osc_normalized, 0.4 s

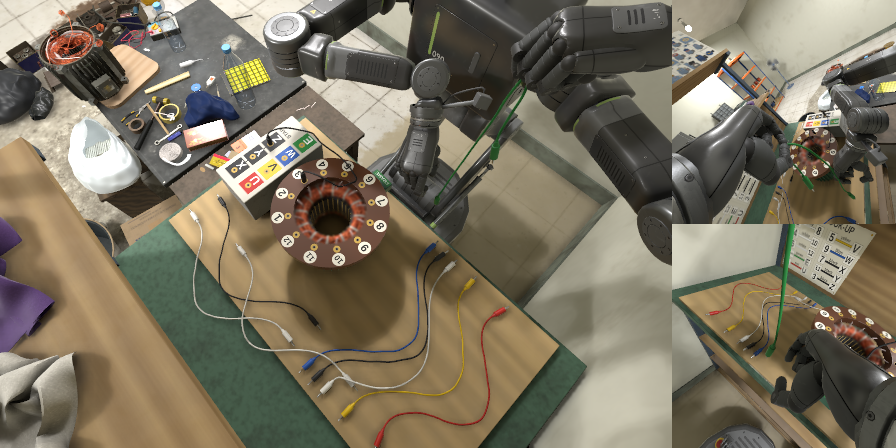R 303 153 154, -12 32 -94, 94 34 0, 15, tips 17 26 106, 17 67 107, 6 44 74, -10 40 66, -22 39 59. L 306 209 493, 20 -28 -94, -54 77 -34, 0, tips 18 -40 106, 19 -51 107, 7 -45 63, -10 -43 56, -22 -42 51. Base. Camera 687 294 832, -23 -29 -93, -74 67 -2

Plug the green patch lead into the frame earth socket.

[-0.012, 0.098, -0.009, 0.153, 0.180, 0.259, 0.70, 0.000, 0.000, 0.000, 0.000, 0.000, 0.000, 0.000, 0.000, 0.000, 0.000, 0.000, 0.000, 0.000, 0.000, 0.000, 0.000, 0.000, 0.000, 0.000, 0.000, 0.000, 1.00, 0.000, 0.000, 0.000, 0.000, 0.000, 0.000, 0.000, 0.000, 0.000, 0.000, 0.000, 0.000, 0.000, 0.000, 0.000, 0.000, 0.000, 0.000]
